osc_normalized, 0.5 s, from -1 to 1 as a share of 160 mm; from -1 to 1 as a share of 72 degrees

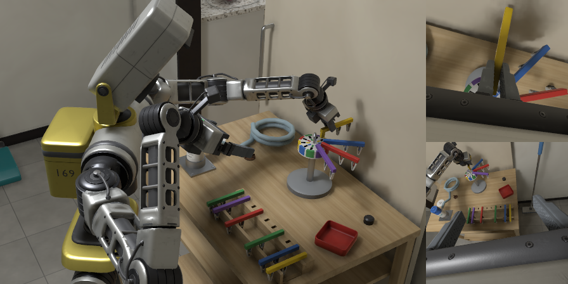R 320 -152 546, 58 60 -55, 70 -72 -5, 110. L 616 457 212, 42 32 -85, 61 -80 0, 11. Base. Camera 368 -1201 1236, -6 83 -55, 100 8 1

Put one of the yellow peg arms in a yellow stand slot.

[0.000, 0.000, 0.000, 0.000, 0.000, 0.000, -1.00, 0.003, -0.004, -0.075, -0.003, -0.001, 0.000, 1.00, 0.000, 0.000, 0.000]
